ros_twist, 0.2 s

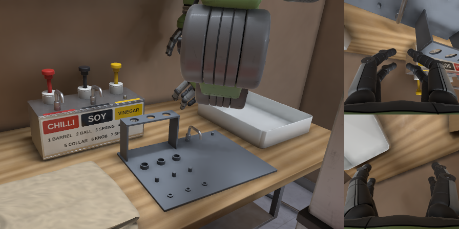R 717 -233 257, 0 0 -100, 39 92 0, 126, tips 18 -74 147, 18 74 147, -18 74 147, -18 -74 147. L 487 -54 158, 57 13 -81, -26 97 -2, 23, tips 19 20 147, 18 -19 147, -18 -19 146, -18 19 146. Base. Camera -247 537 501, 74 -55 -39, -57 -82 6

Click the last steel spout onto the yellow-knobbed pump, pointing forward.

right_twist: {linear: {x: 0.000, y: 0.000, z: 0.000}, angular: {x: 0.00, y: 0.00, z: 0.00}}
right_gripper: {position: 0.126}
right_thumb: {thumb_x: 0.000, thumb_y: 0.000, thumb_z: 0.000}
right_index: {index_x: 0.000, index_y: 0.000, index_z: 0.000}
right_middle: {middle_x: 0.000, middle_y: 0.000, middle_z: 0.000}
right_ring: {ring_x: 0.000, ring_y: 0.000, ring_z: 0.000}
left_twist: {linear: {x: -0.027, y: -0.054, z: -0.145}, angular: {x: 0.00, y: -0.05, z: -0.02}}
left_gripper: {position: 0.023}
left_thumb: {thumb_x: 0.000, thumb_y: 0.000, thumb_z: 0.000}
left_index: {index_x: 0.000, index_y: 0.000, index_z: 0.000}
left_middle: {middle_x: 0.000, middle_y: 0.000, middle_z: 0.000}
left_ring: {ring_x: 0.000, ring_y: 0.000, ring_z: 0.000}
cmd_vel: {linear: {x: 0.000, y: 0.000}, angular: {z: 0.00}}
